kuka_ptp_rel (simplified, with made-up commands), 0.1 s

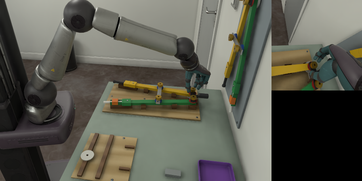R joints 14 34 11 77 23 43 -50, 666 11 69, -2 0 -100, 85 52 -1, 35, tips 15 22 125, 24 72 126, 6 72 126, -10 40 64, -21 39 56. Torso joints 491. Base. Camera 334 -785 593, 9 83 -54, 99 -12 -1

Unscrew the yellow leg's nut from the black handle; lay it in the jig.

PTP_REL {A1 -6.82, A2 -0.55, A3 -7.06, A4 1.09, A5 -4.29, A6 -1.49, A7 13.03}
GRIP(34.6)
